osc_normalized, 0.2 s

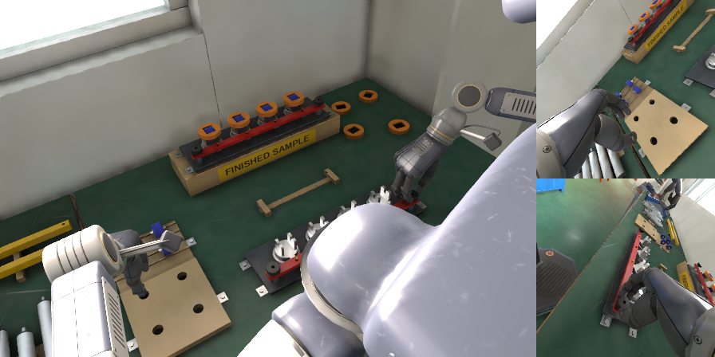R 366 -196 60, -1 0 -100, 10 100 0, 18, tips 10 30 123, 24 62 124, 5 64 125, -10 41 57, -22 41 51. L 423 401 153, 1 0 -100, -96 28 0, 33, tips 16 -23 124, 23 -71 125, 6 -71 125, -10 -40 66, -21 -39 60. Base. Camera -83 385 760, 66 -33 -68, -51 -86 -8

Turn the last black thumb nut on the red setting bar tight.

[0.000, 0.000, 0.000, 0.000, 0.006, -0.026, 0.94, 0.000, 0.000, 0.000, 0.000, 0.000, 0.000, 0.000, 0.000, 0.000, 0.000, 0.000, 0.000, 0.000, 0.000, 0.000, 0.000, 0.000, 0.000, 0.000, 0.000, 0.000, 0.30, 0.000, 0.000, 0.000, 0.000, 0.000, 0.000, 0.000, 0.000, 0.000, 0.000, 0.000, 0.000, 0.000, 0.000, 0.000, 0.000, 0.000, 0.000]
